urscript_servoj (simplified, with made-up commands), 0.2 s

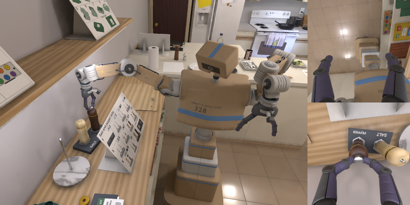R joints -23 133 -42 49 -51 75 75, 211 -744 217, 1 0 -100, 100 -7 1, 18, tips 0 -18 145, 0 16 146. L joints 164 -3 -146 79 -50 81 -107, 378 157 343, 0 0 -100, 0 -100 0, 126, tips 0 75 146, 0 -74 147. Torso joints 462. Base. Camera 1065 -162 902, -81 -17 -56, -21 98 1
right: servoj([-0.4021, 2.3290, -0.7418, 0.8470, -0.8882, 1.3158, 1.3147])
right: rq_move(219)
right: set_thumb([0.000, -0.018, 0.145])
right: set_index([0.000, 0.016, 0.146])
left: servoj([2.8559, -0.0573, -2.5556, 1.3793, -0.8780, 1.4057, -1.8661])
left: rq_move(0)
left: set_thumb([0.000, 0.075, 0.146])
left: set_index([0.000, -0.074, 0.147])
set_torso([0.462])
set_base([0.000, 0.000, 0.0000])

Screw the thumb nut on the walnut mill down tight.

right: servoj([-0.4673, 2.3105, -0.7074, 0.7611, -1.0010, 1.3577, 1.6804])
right: rq_move(249)
right: set_thumb([0.000, -0.008, 0.142])
right: set_index([0.000, 0.000, 0.140])
left: servoj([2.8574, -0.0588, -2.5585, 1.3771, -0.8772, 1.4094, -1.8677])
set_base([0.000, 0.000, -0.0002])
